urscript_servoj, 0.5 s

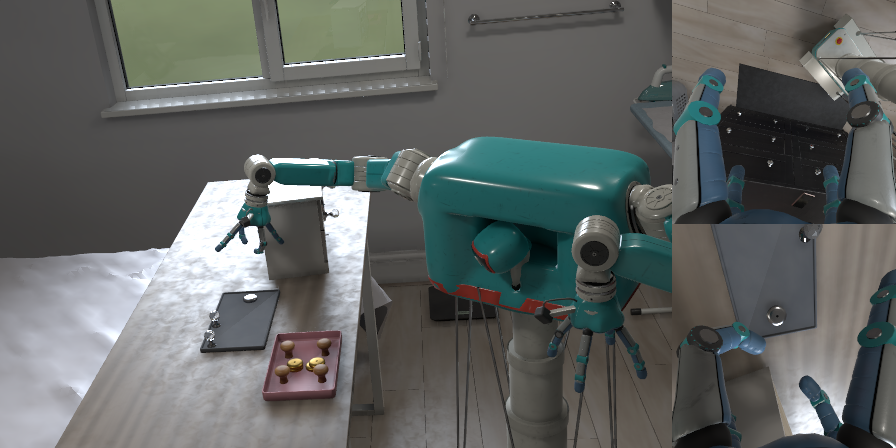R joints -50 52 63 101 71 -90 74, 100 -744 156, 19 -17 -97, -35 -93 10, 46, tips 0 -30 111, 95 0 110, 0 30 111, -93 0 112. L joints 67 65 -41 125 -81 109 -16, 372 255 273, 0 2 -100, 0 -100 -2, 126, tips 0 73 123, 73 0 123, 0 -73 123, -73 0 123. Torso joints 520. Base. Camera 1484 622 1065, -72 -56 -41, -57 81 -11
servoj([-0.8645, 0.9131, 1.1041, 1.7544, 1.2409, -1.5665, 1.2994]) # right
rq_move(161) # right
set_thumb([0.000, -0.030, 0.111]) # right
set_index([0.095, 0.000, 0.110]) # right
set_middle([0.000, 0.030, 0.111]) # right
set_ring([-0.093, 0.000, 0.112]) # right
servoj([1.1710, 1.1313, -0.7157, 2.1818, -1.4064, 1.8980, -0.2739]) # left
rq_move(0) # left
set_thumb([0.000, 0.073, 0.123]) # left
set_index([0.073, 0.000, 0.123]) # left
set_middle([0.000, -0.073, 0.123]) # left
set_ring([-0.073, 0.000, 0.123]) # left
set_torso([0.520])
set_base([0.000, 0.000, 0.0000])

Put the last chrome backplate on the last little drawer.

servoj([-0.6892, 1.0911, 0.7588, 1.3851, 1.2621, -1.5577, 0.9660]) # right
set_thumb([0.000, -0.029, 0.111]) # right
set_index([0.097, 0.000, 0.108]) # right
set_middle([0.000, 0.029, 0.111]) # right
set_ring([-0.095, 0.000, 0.110]) # right
servoj([1.1716, 1.1308, -0.7162, 2.1814, -1.4059, 1.8989, -0.2738]) # left
set_base([0.000, 0.000, -0.0001])
